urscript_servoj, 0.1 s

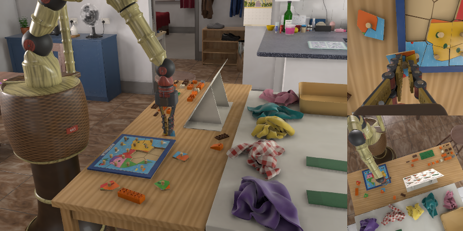R joints -25 29 38 81 1 31 91, 565 247 87, 0 1 -100, -92 -38 0, 9. Torso joints 307. Base. Camera 1470 -808 725, -59 71 -38, 78 63 -3
servoj([-0.4281, 0.5118, 0.6682, 1.4171, 0.0131, 0.5359, 1.5943])
rq_move(237)
set_torso([0.307])
set_base([0.000, 0.000, 0.0000])

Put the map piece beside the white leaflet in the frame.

servoj([-0.3508, 0.4938, 0.6979, 1.4561, -0.0045, 0.4890, 1.7503])
rq_move(255)
set_base([0.000, 0.000, -0.0002])
